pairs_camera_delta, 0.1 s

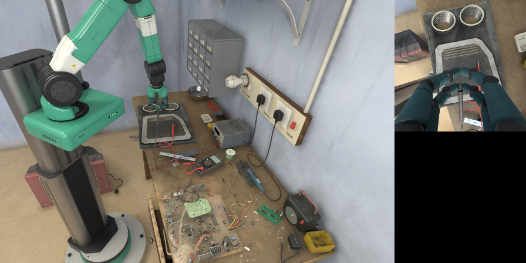R -193 -128 1172, -8 55 83, 100 1 9, 0, tips 18 -7 145, 18 6 146, -18 9 147, -18 -10 147. Camera 779, 5 -79 -61

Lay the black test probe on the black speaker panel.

position x=-5 y=+15 z=+33 rotation rx=+0.9 ry=-1.8 rz=-1.3 thumb thumb_x=+0 thumb_y=+3 thumb_z=-1 index index_x=+0 index_y=-4 index_z=-2 middle middle_x=+0 middle_y=-7 middle_z=-3 ring ring_x=+0 ring_y=+7 ring_z=-3
